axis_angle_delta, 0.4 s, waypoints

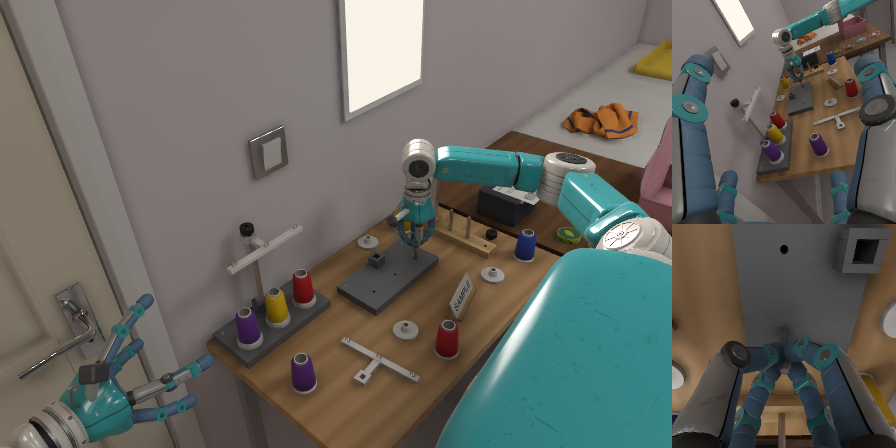R 494 -409 72, 1 -2 -100, 65 -76 2, 3, tips 0 -8 122, 8 0 122, 0 8 122, -8 0 122. L 461 245 325, 5 -99 -11, -94 -9 33, 126, tips 0 73 123, 73 0 123, 0 -73 123, -73 0 123. Base. Camera 5 450 821, 53 -62 -58, -79 -61 -5

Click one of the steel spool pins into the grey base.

right position: 0.0 0.0 0.2; rotation: 0.32 0.95 0.01 0.1; gripper: 1.0; thumb: 0.0 -0.5 0.1; index: 0.5 0.0 0.0; middle: 0.0 0.5 0.0; ring: -0.5 0.0 0.0
left position: 0.0 0.0 0.0
base: 0.0 0.0 0.0
